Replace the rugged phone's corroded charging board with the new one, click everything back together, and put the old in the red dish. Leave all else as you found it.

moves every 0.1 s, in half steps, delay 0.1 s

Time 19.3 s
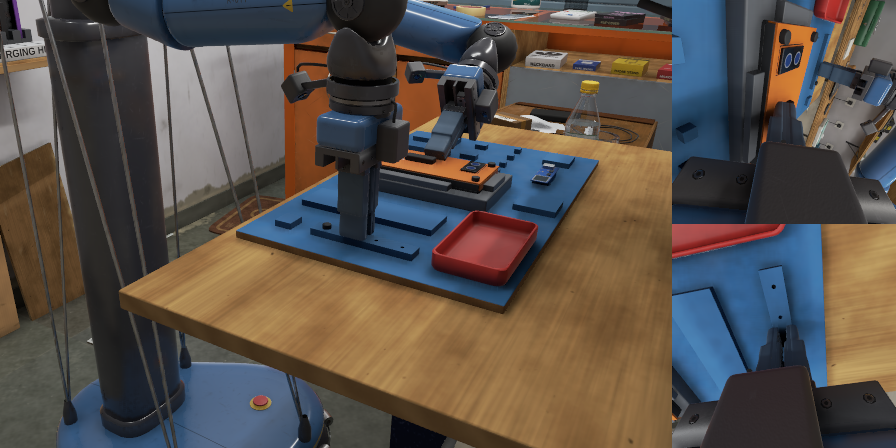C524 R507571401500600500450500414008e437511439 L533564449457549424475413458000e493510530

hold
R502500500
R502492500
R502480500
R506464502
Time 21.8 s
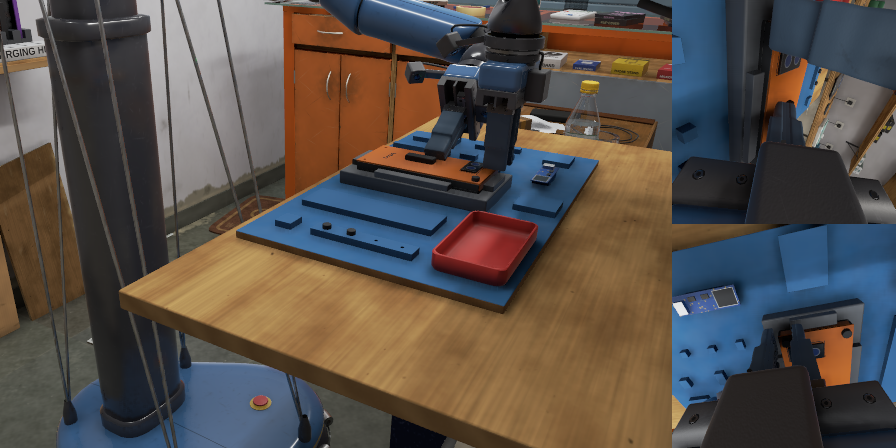C524 R553565443500600500450500413019e475493447 L533564449457549424475413458000e493510530

hold
hold
hold
hold
hold
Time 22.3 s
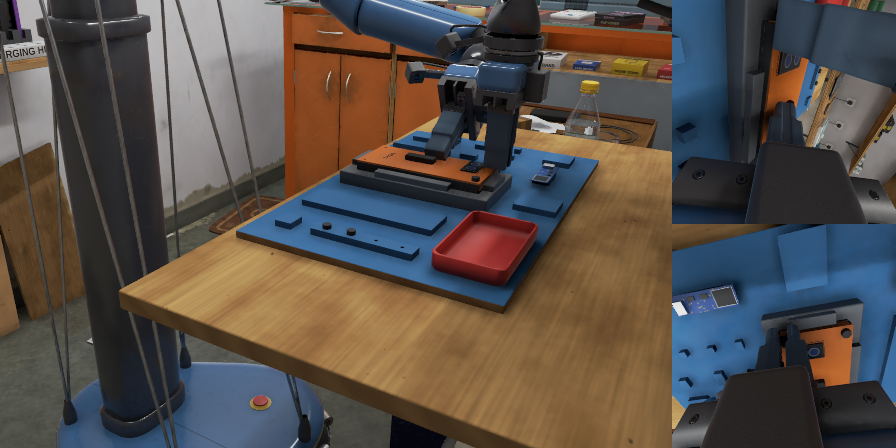C524 R553565443500600500450500413008e474493447 L533564449457549424475413458000e493510530

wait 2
R502496500
R502490500
R502482500
R500474496
R485474478
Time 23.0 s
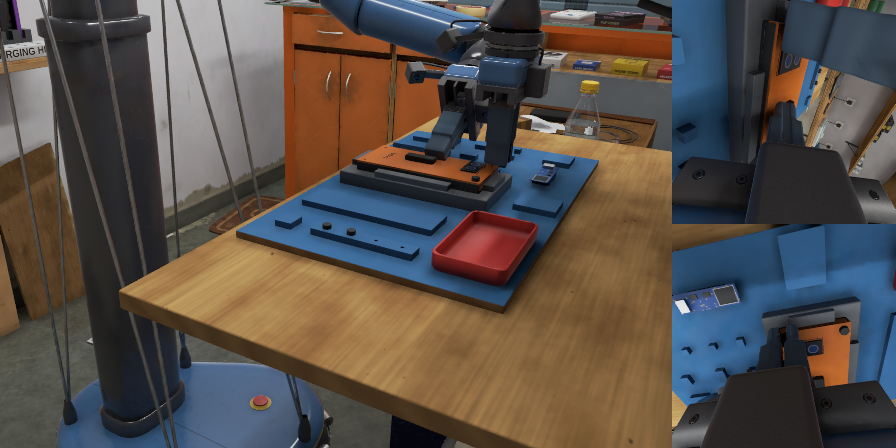C524 R553561442500600500450500413008e474494447 L533564449457549424475413458000e493510530

R465480457
R449490437
R438500423
R432504416
R432502416
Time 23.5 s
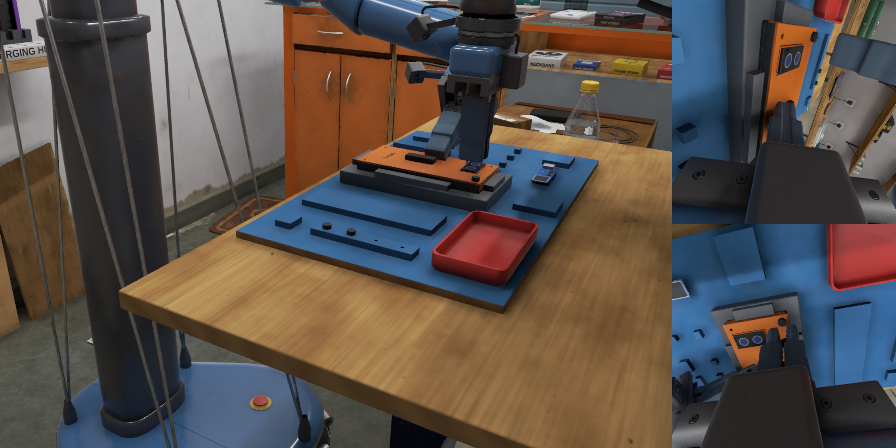C524 R538558425501600500450501413008e460503441 L533564449457549424475413458000e493510530

R432502418
R434502418
R434502418
R438504423
R451510439
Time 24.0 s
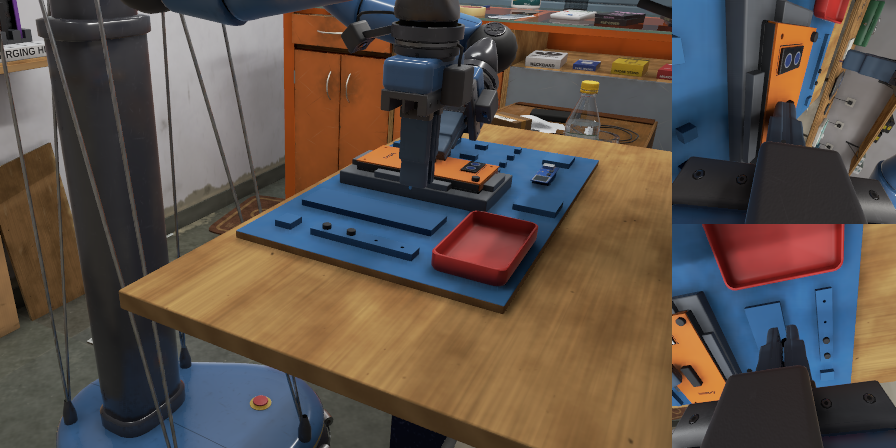C524 R519558403501600500450501413008e447508436 L533564449457549424475413458000e493510530

R465520457
R481530474
R492534488
R500522496
hold
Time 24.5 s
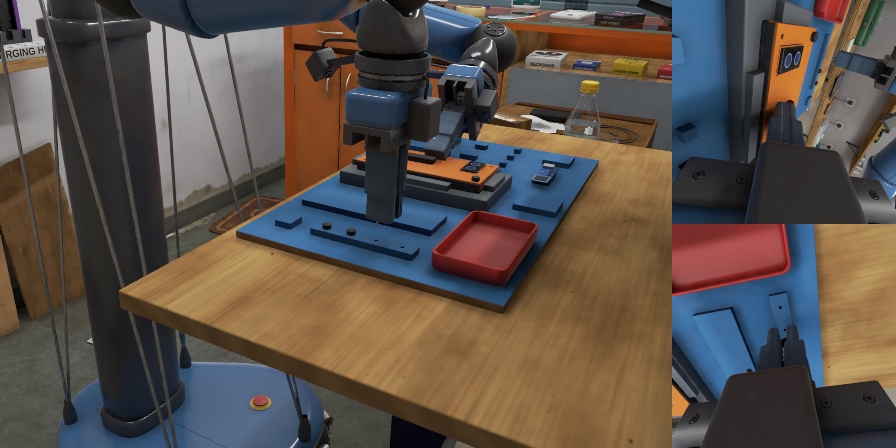C524 R513565397500600500450500413008e443509435 L533564449457549424475413458000e493510530

hold
hold
R502512500
R502524500
R502522500
R502514498
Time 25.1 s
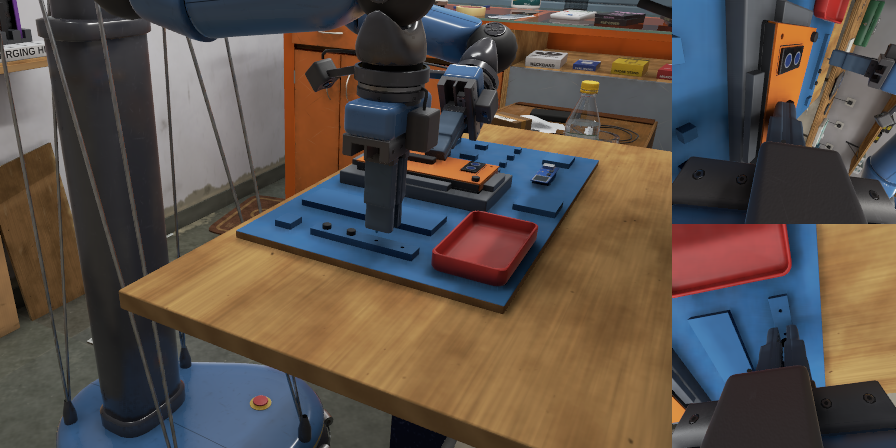C524 R513568397500600500450500413008e443509435 L533564449457549424475413458000e493510530

R502512498
R502510500
R502506500
R502506498
hold
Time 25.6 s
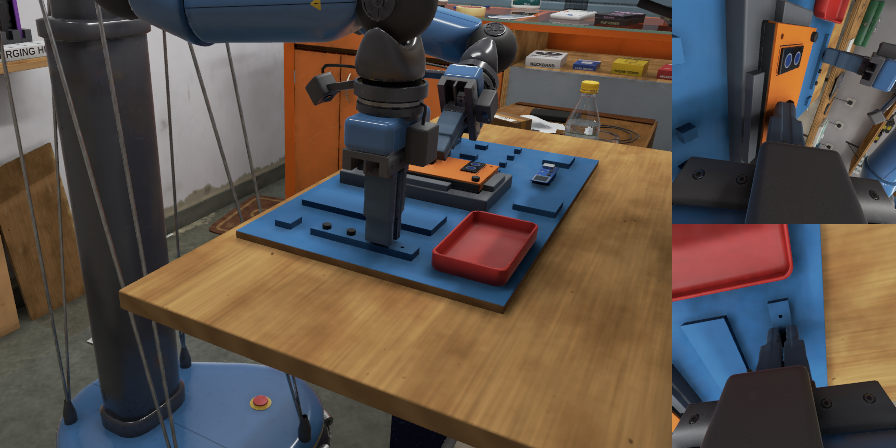C524 R513570397500600500450500413008e443509435 L533564449457549424475413458000e493510530

hold
R502502500
hold
R502502500500500500511
hold
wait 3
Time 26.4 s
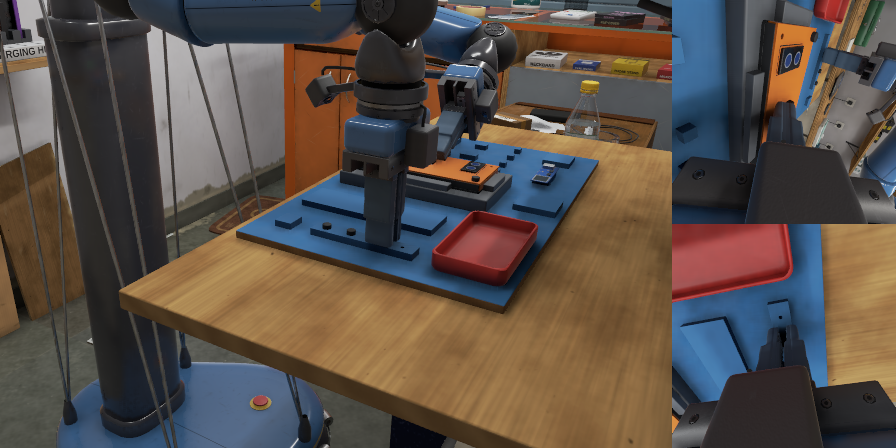C524 R513571397500600500450500413017e443509435 L533564449457549424475413458000e493510530

hold
R502500498
R502492498
R502480498
R506462502
R514448510
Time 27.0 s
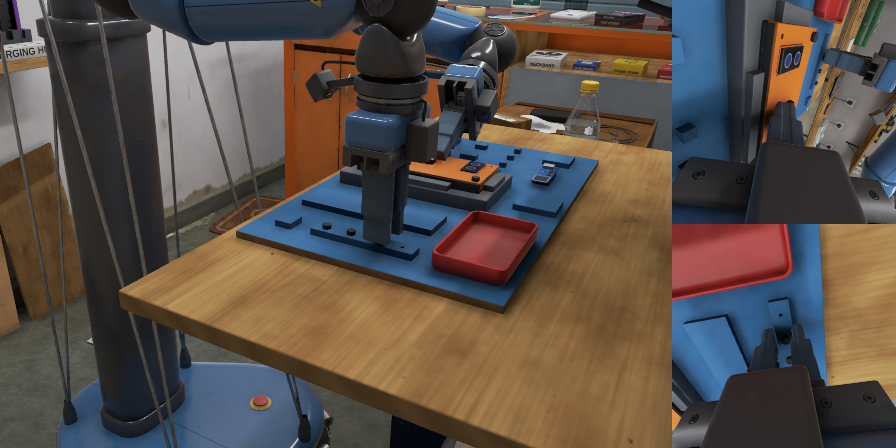C524 R513567397500600500450500413019e443509435 L533564449457549424475413458000e493510530

R535456533
R557474555
R570488568
R574498572
R574502572
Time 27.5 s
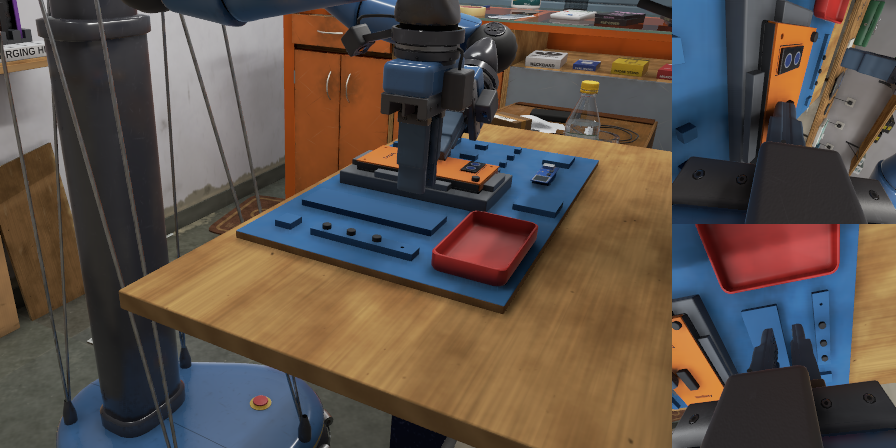C524 R527559410500600499450500413019e453505437 L533564449457549424475413458000e493510530

R572502570
R567502564
R555506555
R535516535
R520526514
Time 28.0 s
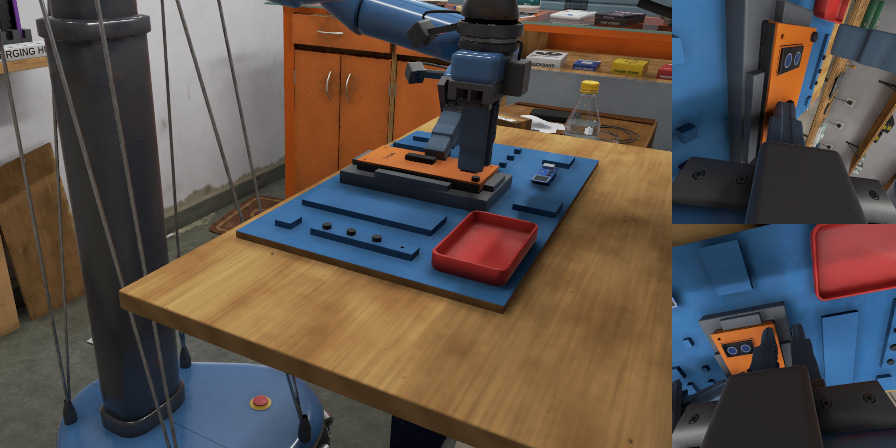C524 R544560428500600499450499413019e466499441 L533564449457549424475413458000e493510530

R508526504
R504518500
R502510498
R502504498
hold
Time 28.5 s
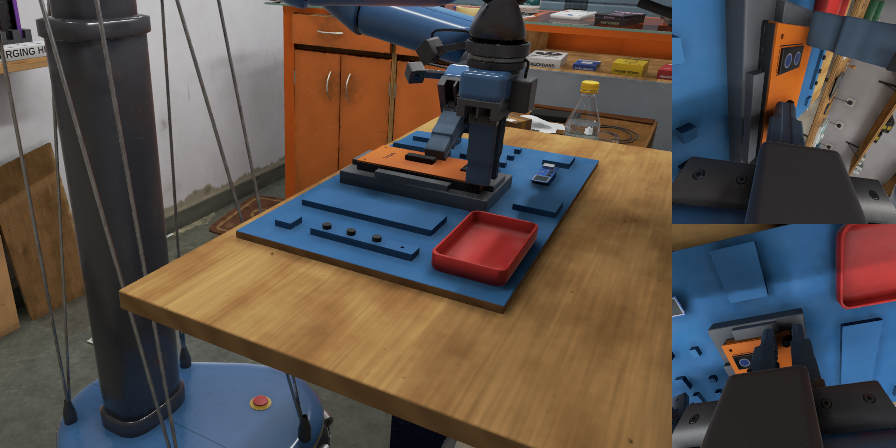C524 R545565429500600500450500413019e467498441 L533564449457549424475413458000e493510530

R500502498500500500482
hold
hold
hold
hold
hold
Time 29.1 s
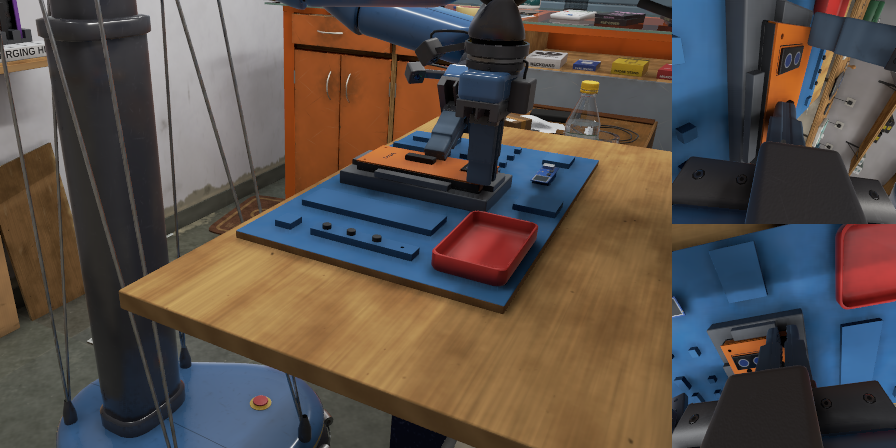C524 R545565429500600500450500413008e466499441 L533564449457549424475413458000e493510530

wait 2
R502494500
R502488500
R502482500
R500476496 L498512500
R488474480 L498498500
R473476457 L496480500504500496500
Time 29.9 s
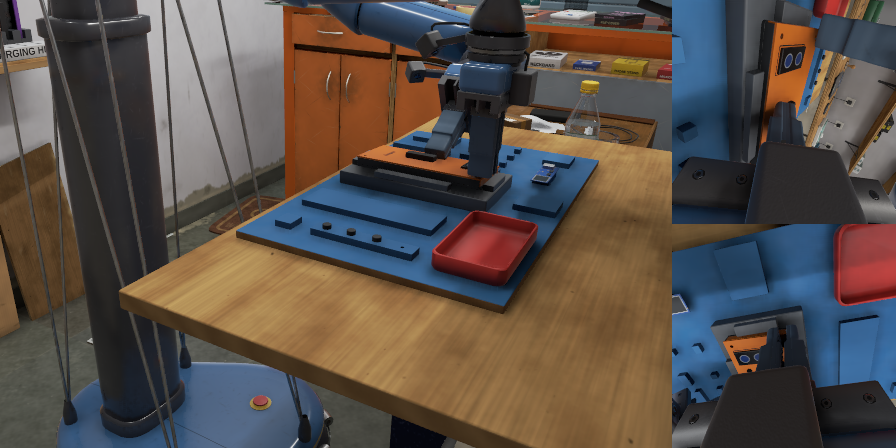C524 R545561428501600500450500413008e465500441 L533563449457549424475413458000e492511531

R457488439 L490478504508494488500
R448496427 L482486510512488480500
R442500421 L478490513513484476500
R440500421 L478490513513484474500
R444502423 L478490513513484474500
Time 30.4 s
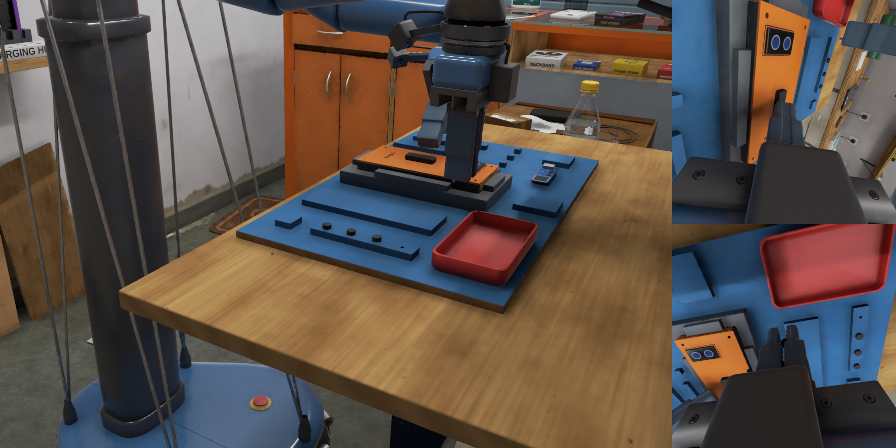C524 R532558409500600500450500413008e455504435 L530559451472561426467422447000e478514538

R450504427500500502500 L480490514513482474500
R461512441 L482492514513482474500
R473522461 L482492516513484476500
R484530480 L482490516513484476500
R494530492 L484490514510486478500
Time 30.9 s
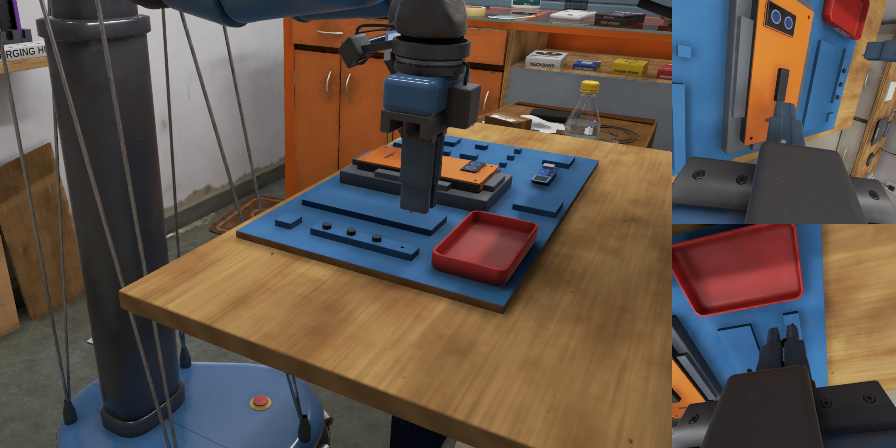C524 R521562394500600500450500413008e450506431 L524557455500574433460438432000e464514549

R498518498 L492494508504492488500
L498498502
L500500500500500500500
hold
hold
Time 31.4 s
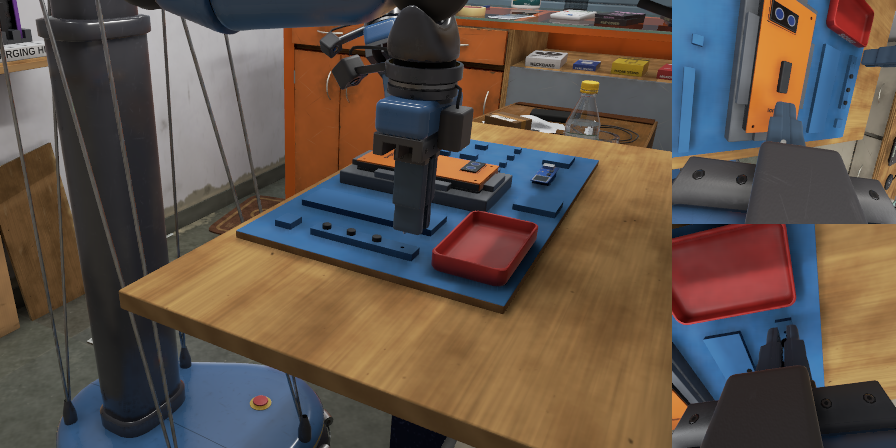C524 R520565393500600500450500413008e450506431 L523555457510576435459444428000e462513552

hold
R498498502
hold
hold
hold
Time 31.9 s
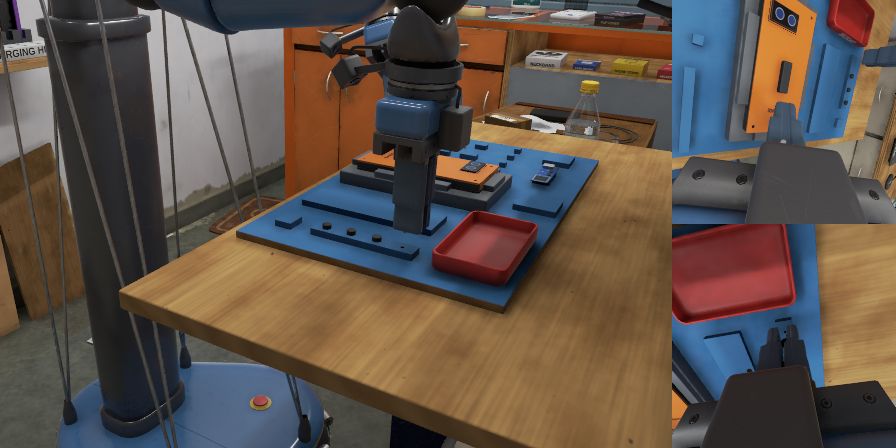C524 R520565393500600500450500413008e450506431 L523555457510576435458444428000e462513552

R498512500
R498522502
R498520502
R500512500
R500510500
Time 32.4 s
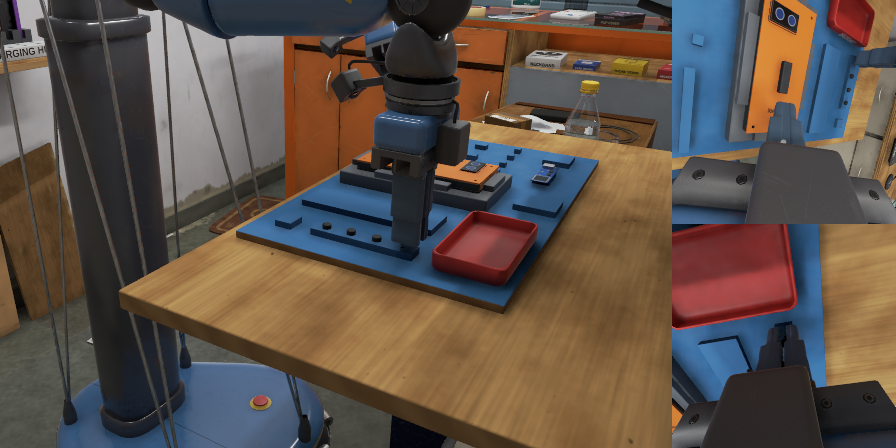C524 R520569393500600500450500413008e450506431 L523556457510576435458444428000e462513552

R500508500
R500506500
R500504500
hold
hold
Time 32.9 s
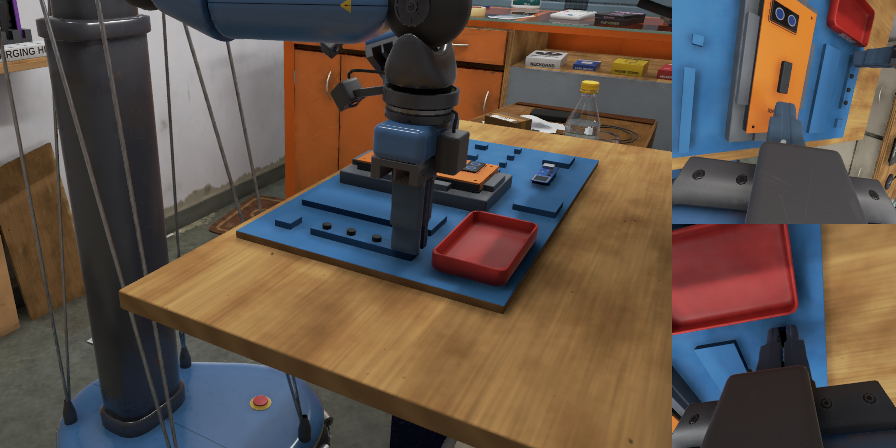C524 R520571393500600500450500413008e450506431 L523556457510576435458444428000e462513552

R500500500500500500511
hold
hold
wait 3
R500498500 L500500500502500498540
R498490500 L496502498506496486540
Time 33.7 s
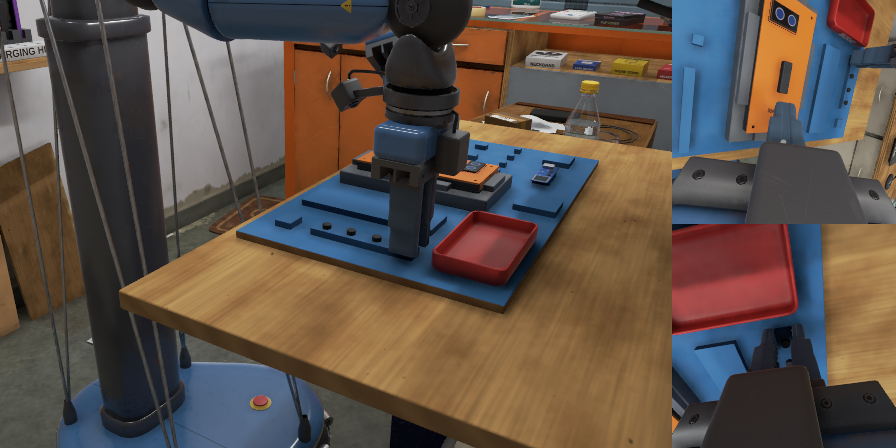C524 R520571393500600500450500413019e450506431 L523556457510576436458445428000e462513552

R500478502 L492504496509494474540
R500458508 L490504498511494468540
R502444520500500500508 L492502498511494466540
R509454552 L490500496511492466540
R514474584 L490500496511492466540
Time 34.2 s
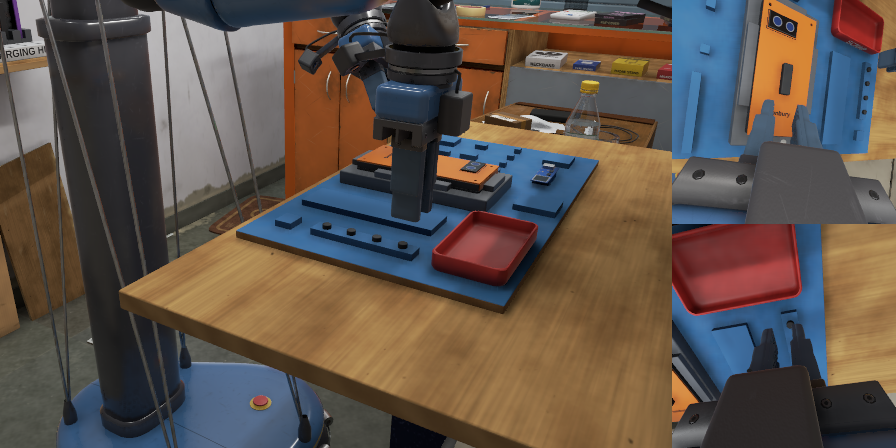C524 R521560399500600500450500413021e449507434 L520557456536575445450466421037e462512559

R516490602 L492500498511494466540
R518498608 L492502498511494466540
R517502610 L492502498511492466529
R518500608 L492500496511492466500
R518500606 L492506496511494468500
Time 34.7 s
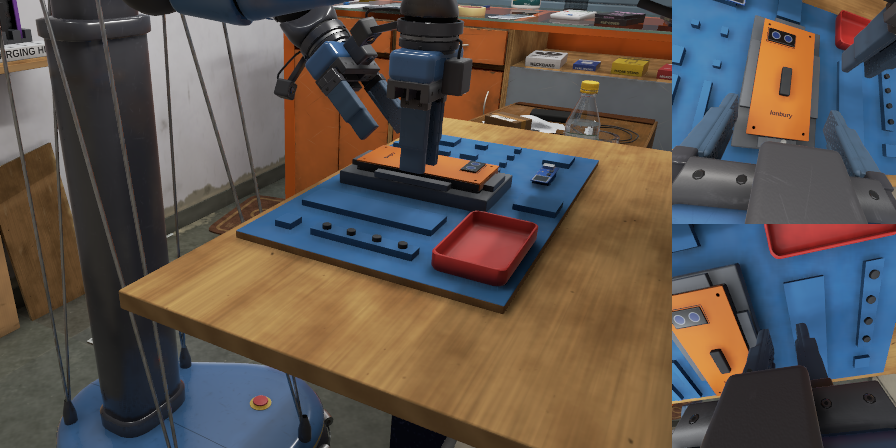C524 R526559429500600500450499413027e448508444 L518557455562564455448491415094e468513559

R518500602 L494514496509494474500
R514504580 L496530498504496486500
R509508552 L498542500
R503506526 L500538502
L500524500
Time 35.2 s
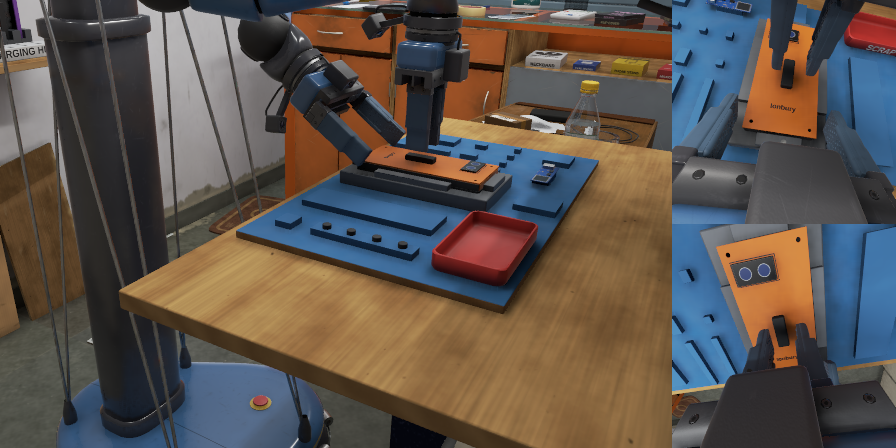C524 R529560447500600500450500413027e450508449 L517565454571557459450500413094e470513556

L498512500
R500500498
hold
L502508502502500502480
hold
hold
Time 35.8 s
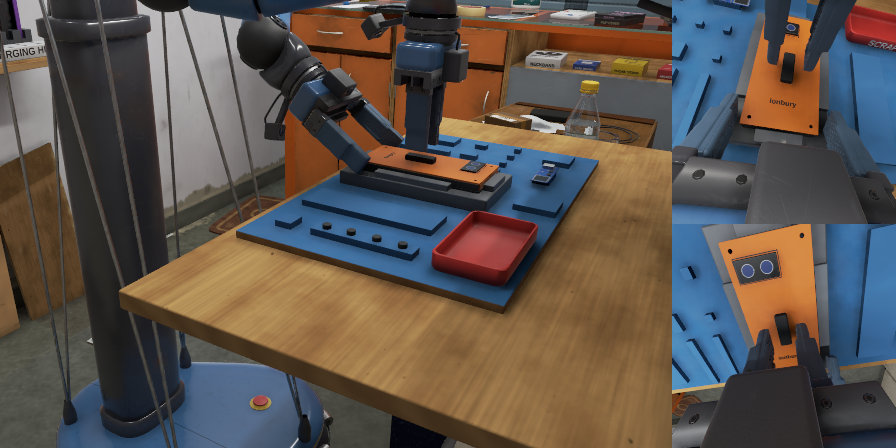C524 R529560447500600500450500413027e450508449 L517566454571557459450500413094e470513555

hold
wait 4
L500508502502500502492
hold
hold
hold
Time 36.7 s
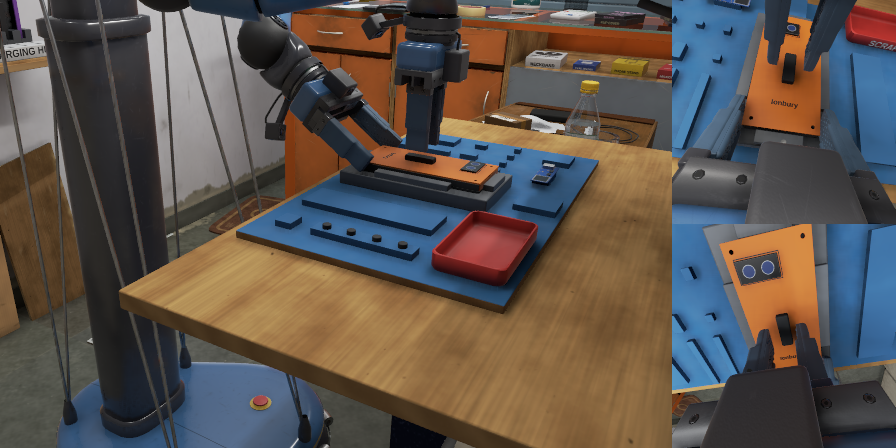C524 R529560447500600500450500413027e450508449 L517566454571557459450500413080e470513555

hold
R502500498
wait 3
R500512500
R500522498500498500500
R500522498
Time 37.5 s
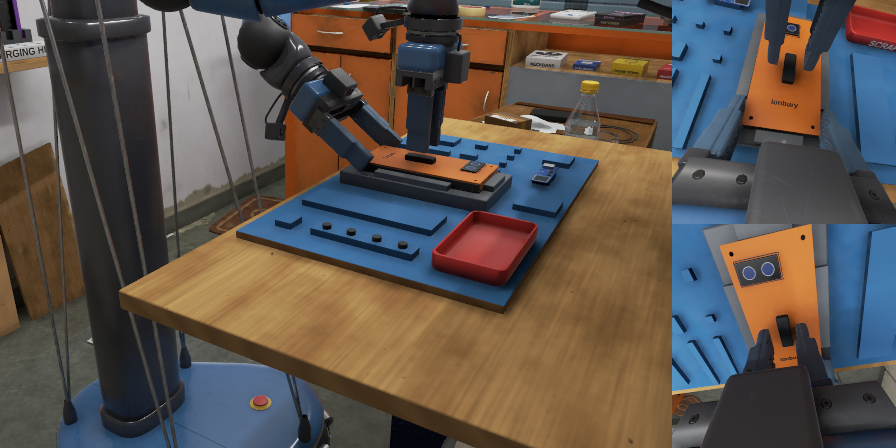C524 R529562447500600500450500413027e450508449 L517566454571557459450500413080e470513555

R500516498
hold
hold
R500500500500500500474
hold
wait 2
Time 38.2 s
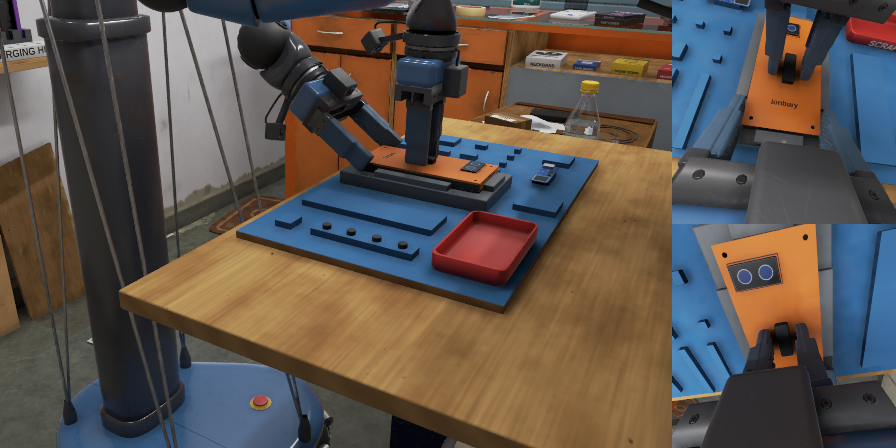C524 R529565447500600500451500413027e449508449 L517566454571557459450500413080e470513555

hold
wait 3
R500496500
R500492500
R500488500
R500484500500500500500
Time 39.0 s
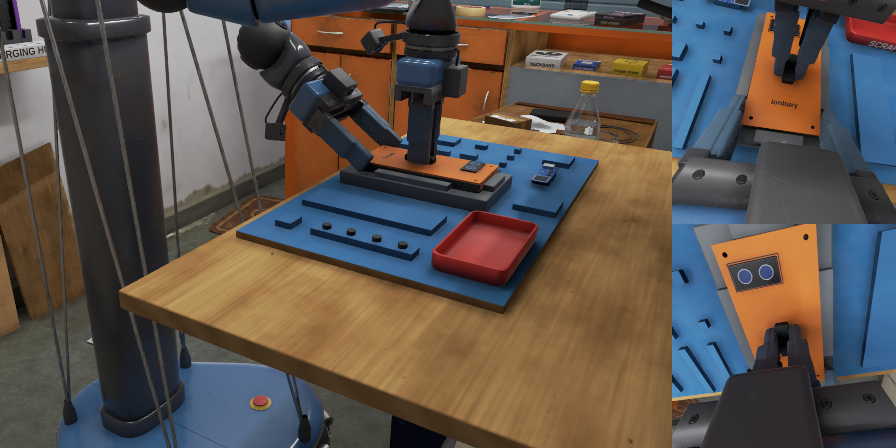C524 R529565447500600500451500413013e449508449 L517566454571557459450500413080e470513556

R500482500
R500484500
R502488500
hold
R502486498
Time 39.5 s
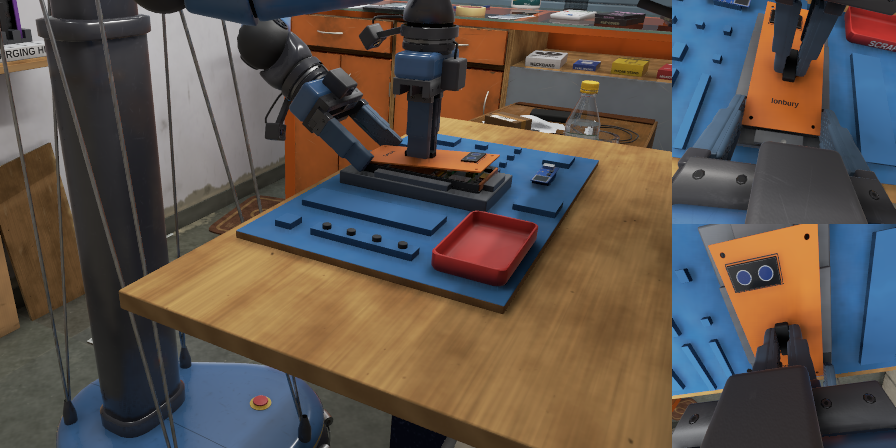C524 R529563447501600499451500413013e449508449 L517566454571557459450500413080e470513555

hold
L500508502
L500500500500500500500
hold
hold
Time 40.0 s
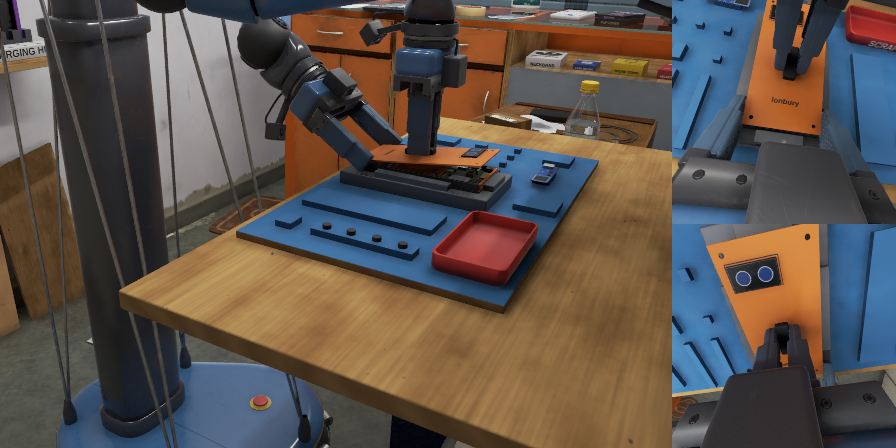C524 R529562447501600500451500413013e449508449 L517565454571557459450500413080e470513555

hold
L500500500
hold
hold
hold
L500500500500500500514
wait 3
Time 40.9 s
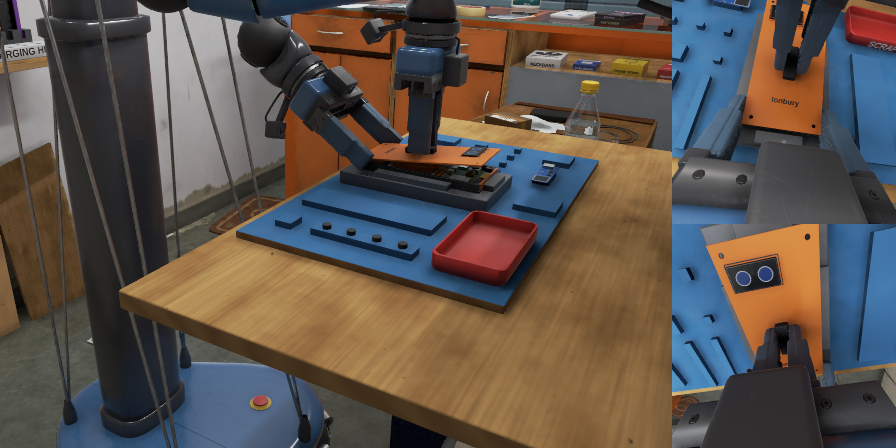C524 R529561447500600500451500413013e449508449 L517565454571557459450500413079e470513555

R500498500
L500500500
hold
L492496506504500506500
R498496500 L478492515510500516500
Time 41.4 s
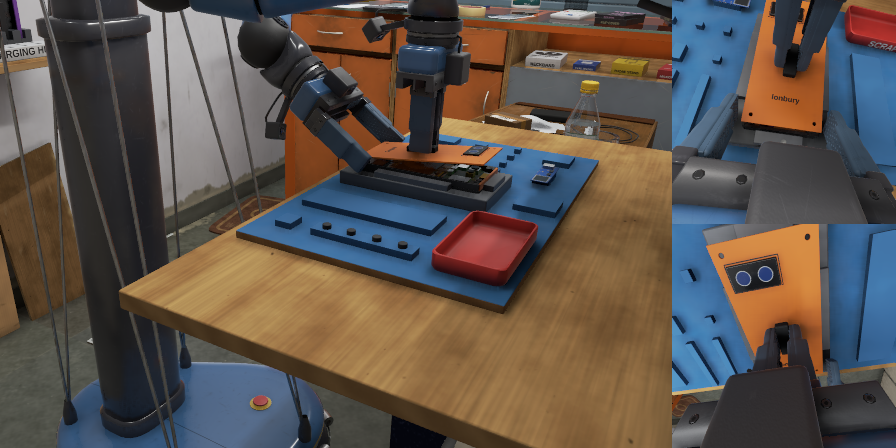C524 R529561447500600500451500413013e450508449 L517565454571558459450500413093e470513556

R498492500 L461486523513500524500
R500490500 L449480529515500528500
R488490486 L466482521515508524500
R471488461 L498490508514520514500
R455496439 L518494500510528508500
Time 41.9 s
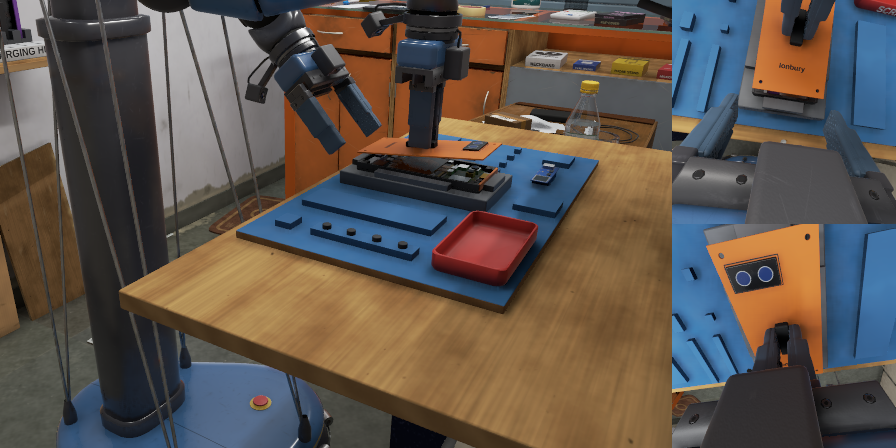C524 R527559445500600500451500413013e447509448 L508561460555576465446501416093e469512560

R444504425 L524494497510530508500
R442506425500502500500 L524492497510532506500
R448506431 L524492499510532506500
R461516449 L524494501510532506500
R479532472 L526492501510532506500
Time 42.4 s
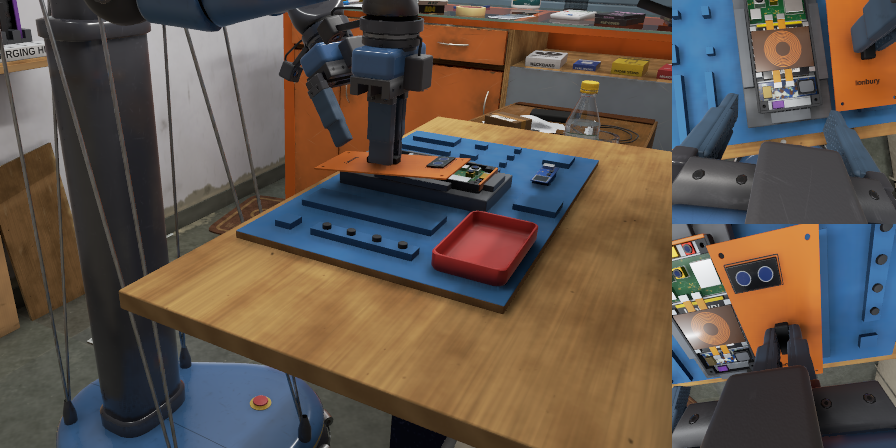C524 R513560426501600501450501413013e435512445 L515560459538583459424503436093e465513558

R490540488 L526492501510532508500
R498538496 L526494501510532508500
R500530500 L526494501510532506500
R500522500 L524492501510532506500
R500516500 L522492500510530506500
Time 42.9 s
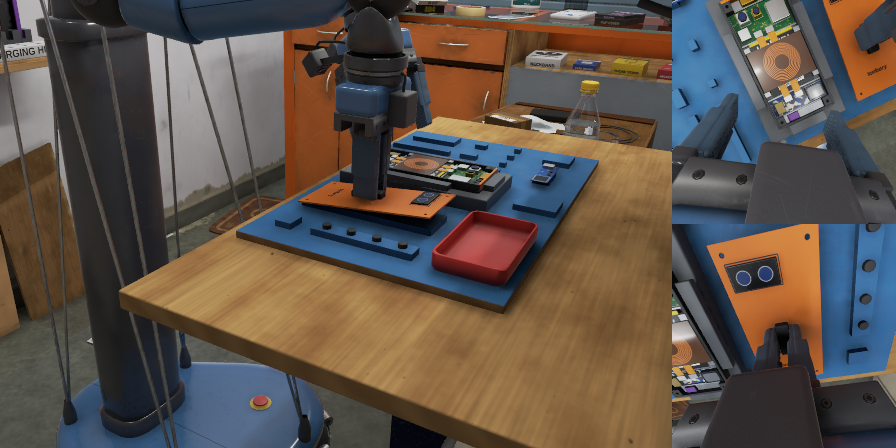C524 R511568423499600501450500413013e435512444 L522558459519589458407502462093e466514549

L522494500510528506500
L516496502506520504500
hold
hold
hold
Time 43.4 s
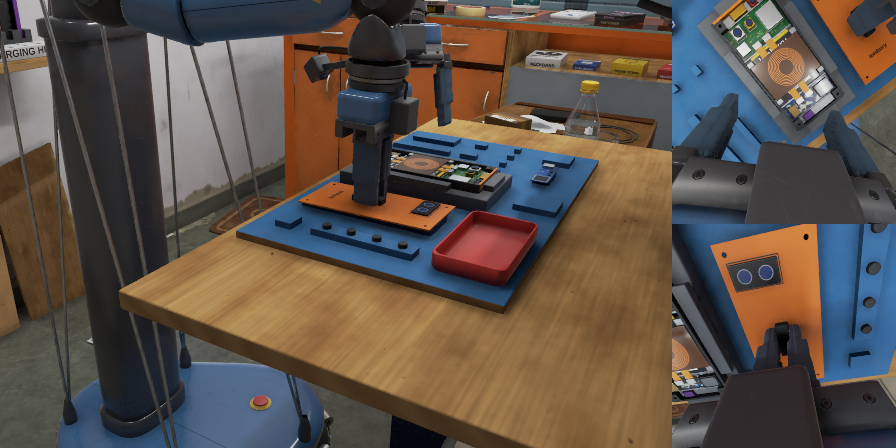C524 R511570423499600501450500413013e435512444 L526557460508591460402500479093e470514544

hold
R500500500500500500500
hold
hold
hold
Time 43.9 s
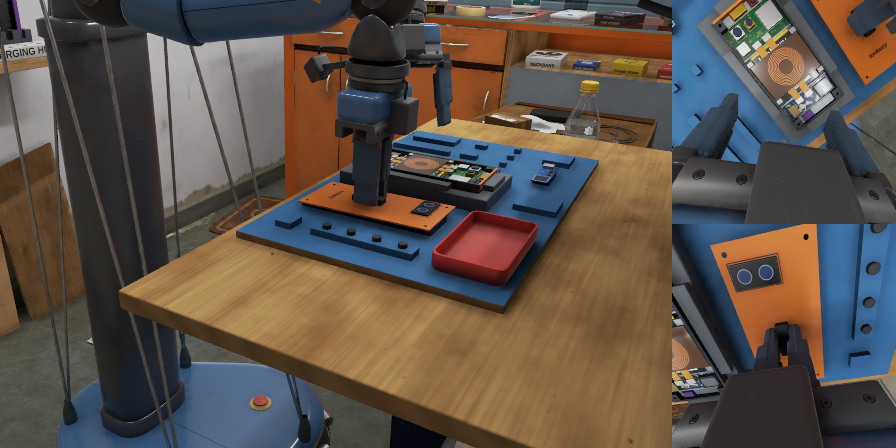C524 R511570423499600501450500413013e435512444 L526557460509591460402500479093e470514544

R500500500500500500513
hold
hold
hold
R500498500 L500500498502502500464
R498490502498500498500 L506500490506512500500
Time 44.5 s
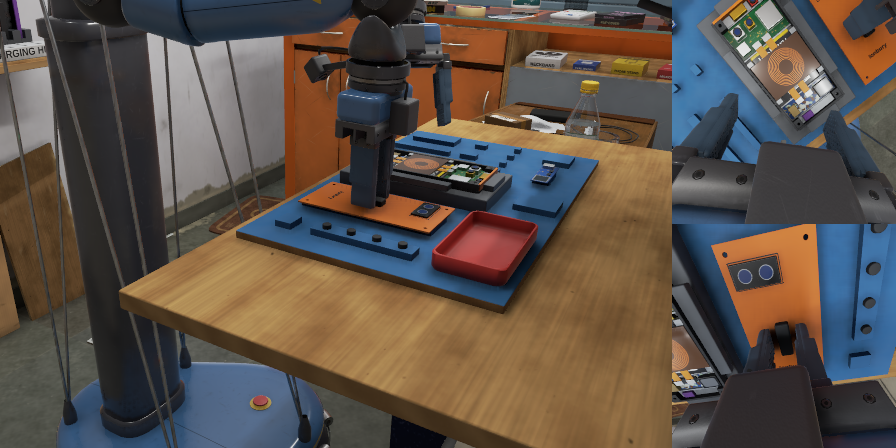C524 R511570423499600501450500413026e435512444 L525557460509591460402500479093e470514544

R496482504498500496540 L512502482512522500500
R486476512492500488540 L518502478514526500500
R471474523487500478540 L519504476516526500500
R463470533485500472540 L516502478516528500500
R465468537483500470500 L512502480516528500500
